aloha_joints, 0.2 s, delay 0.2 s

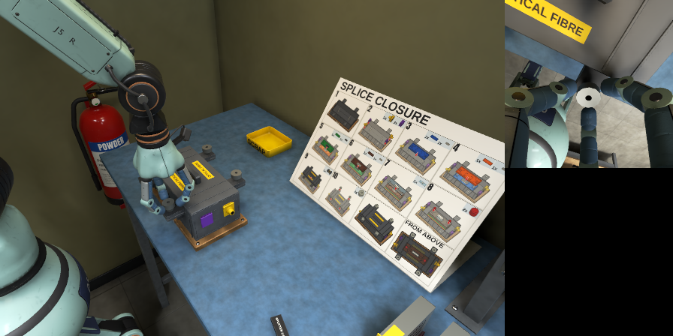R joints 15 -5 138 4 39 74, 267 -75 116, 0 0 -100, -4 -100 0, 30, tips 0 -23 147, 20 11 147, -20 11 147. Torso joints 259. Base. Camera 121 -600 581, 46 66 -60, 81 -59 -2
[0.270, -0.079, 2.403, 0.070, 0.679, 1.293, 0.21, 0.000, -0.023, 0.147, 0.020, 0.011, 0.147, -0.020, 0.011, 0.147, 0.259, 0.000, 0.000, 0.000]

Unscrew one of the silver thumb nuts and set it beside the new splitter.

[0.266, -0.081, 2.405, 0.063, 0.673, 2.202, 0.21, 0.000, -0.022, 0.147, 0.020, 0.011, 0.147, -0.020, 0.011, 0.147, 0.259, 0.000, 0.000, 0.000]
